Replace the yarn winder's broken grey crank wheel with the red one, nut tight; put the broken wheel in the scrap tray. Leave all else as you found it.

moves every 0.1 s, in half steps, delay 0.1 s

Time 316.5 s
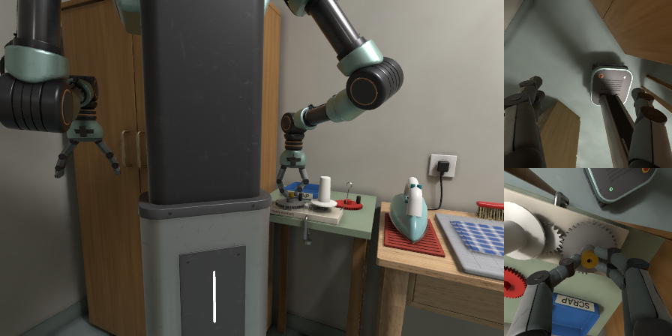C510 R536564483500600500401500488017t500483645i512517646m488517647e570481415 L382541451500600500594500533126t500575645i512426647m488426647e405497376

R498496500500386500500
R498498500500386500500
R498498500500388500500
R498496498502386500500
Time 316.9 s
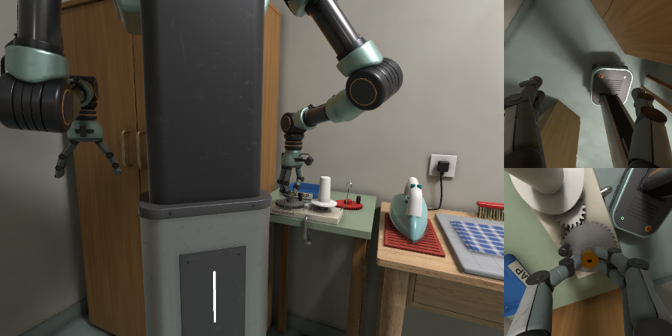C510 R536563483500600500441500419017t500483645i512517646m488517647e570481415 L382541451500600500594500533126t500575645i512426647m488426647e405497376

R498498498502388500500
R498498498500390500500
R498498498500410500500
R498498498502436500500
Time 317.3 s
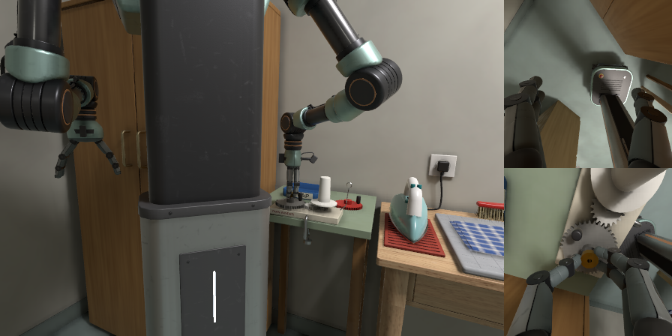C510 R535563483500600500513500401017t500483645i512517646m488517647e569481415 L382541451500600500594500533126t500575645i512426647m488426647e405497376

R498498498502464500500
hold
R500498498500498500500
hold
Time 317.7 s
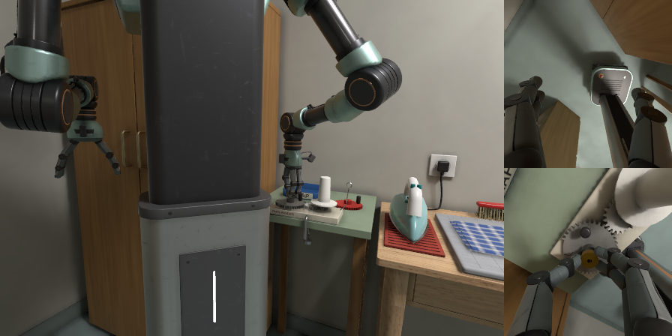C510 R535563483500600500529500404017t500483645i512517646m488517647e569482415 L382541451500600500594500533126t500575645i512426647m488426647e405497376

Rt500511496i500491497m500490497
R500498498500504500500t500504499i500497499m500497499
R500498498500506500500t500499500i500501500m500501500
R500498498500508500500t500498500i500502500m500502500
R500498498500514500500t500497500i500503500m500503500
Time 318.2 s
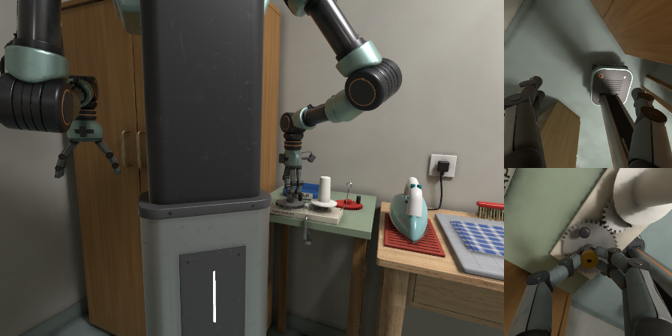C510 R535563483500600500525500403021t500481646i512518647m488519647e569481415 L382541451500600500594500533126t500575645i512426647m488426647e405497376

R500494498500530500500t500496500i500504500m500504500
R500492498500550500500t500496500i500505500m500504500
R502492498500576500500i500503500
R502496498500598500500
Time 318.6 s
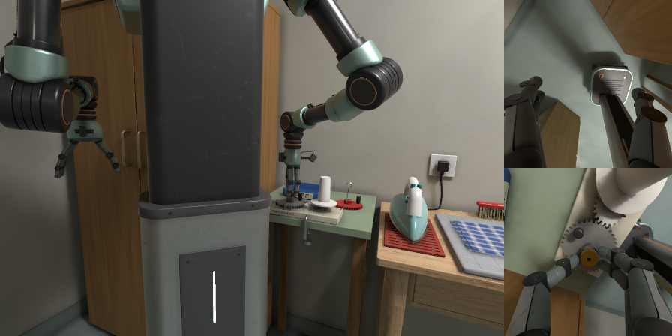C510 R535562483500600500489500401029t500477646i512523647m488523647e570481415 L382541451500600500594500533126t500575645i512426647m488426647e405497376

R502498498500610500500
R500498498500614500500
R500498498500612500500m500500499
R500498498500612500500
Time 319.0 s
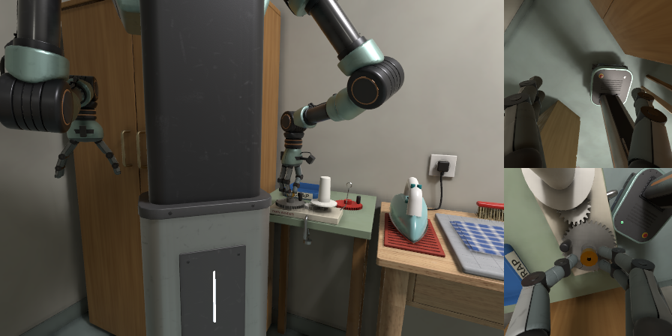C510 R536562483500600500420500440030t500476646i512523647m488523647e571481415 L382541451500600500594500533126t500575645i512426647m488426647e405497376

R500498498500614500500
R500498498500612500500
R499498496500612500500
R499498496500612500500
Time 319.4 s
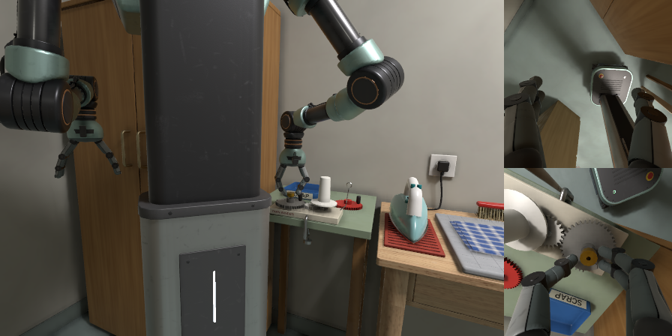C510 R536562483500600500402500518030t500476646i512523647m488523646e571481415 L382541451500600500594500533126t500575645i512426647m488426647e405497376

R499500496500614500500
R500500498500614500500
R500498498500616500500
R498498498500614502500
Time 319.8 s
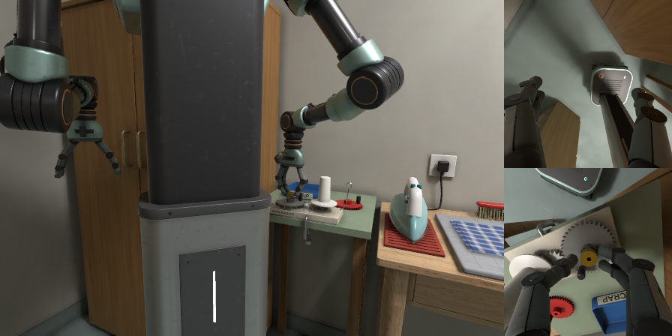C510 R536562482501600500446500584030t500476646i512523647m488523646e570481415 L382541451500600500594500533126t500575645i512426647m488426647e405497376

R498498498500614502500
R500498498500614500500
R500498498500614500500
R498498498500608500500
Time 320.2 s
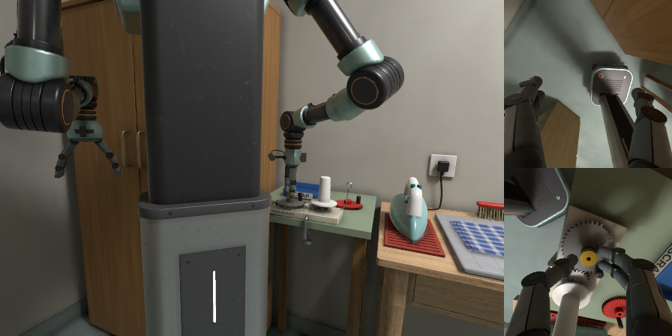C510 R535562482500600500517500599030t500476646i512523647m488523646e570481415 L382541451500600500594500533126t500575645i512426647m488426647e405497376

R498498498500594500500
R498498500500578500500
R500502500500554500500
R500506498500534500500
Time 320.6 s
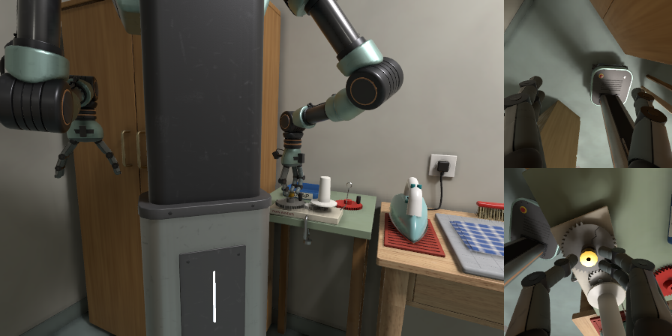C510 R535563483500600500574500567030t500476646i512523647m488523646e570481415 L382541451500600500594500533126t500575645i512426647m488426647e405497376

R500504498500518500500
hold
hold
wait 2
R500500498500498500500t500506500i500495500m500496501
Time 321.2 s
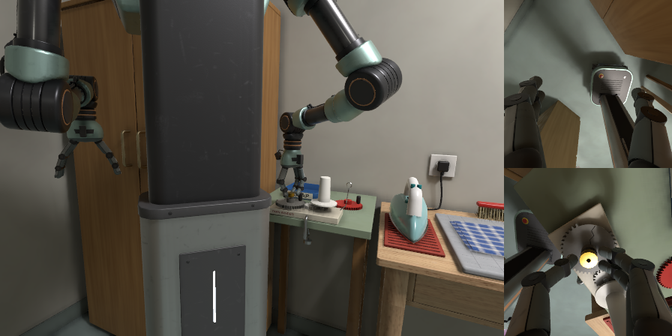C510 R535563483500600500579500561030t500476646i512523647m488523646e569482415 L382541451500600500594500533126t500575645i512426647m488426647e405497376

R499500496500494500500
R500500498500494500500t500506500i500495500m500496500
R500498498500494500500t500501500i500495500m500494500
R500498498500492500500i500495500m500494500
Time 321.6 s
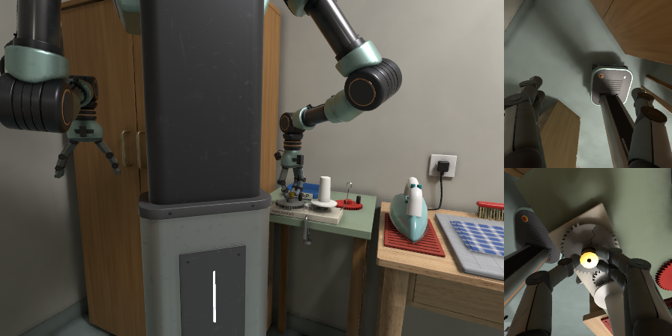C510 R535563482500600500577500564021t500481646i512518647m488519647e569482415 L382541451500600500594500533126t500575645i512426647m488426647e405497376

R500498498500488500500t500503499i500499500m500499500
R500498498500474500500t500509497i500496498m500496498
R500498498500454500500t500515494i500492496m500492496
R502498498500428500500t500517493i500488495m500489495
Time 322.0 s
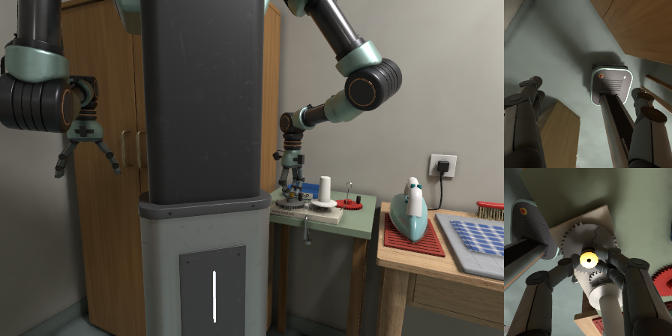C510 R535563482500600500567500575019t500482646i512518647m488517647e569482415 L382541451500600500594500533126t500575645i512426647m488426647e405497376

R502498498500408500500
R502498498500398500500
R502498498500394502500
R502496500500394502500
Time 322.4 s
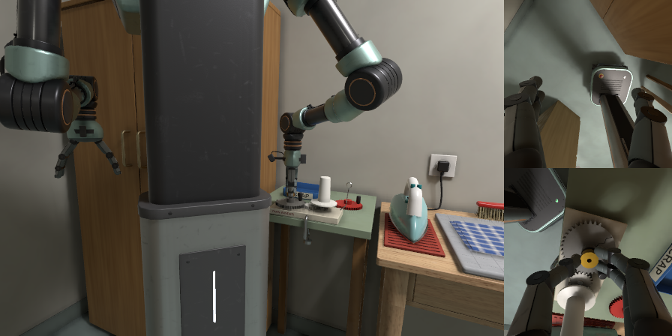C510 R535564482500600500496500600017t500483645i512517646m488517646e570481415 L382541451500600500594500533126t500575645i512426647m488426647e405497376

R500496500502396500500
R500496500502394500500
R500496500500394500500
R500498500500394500500
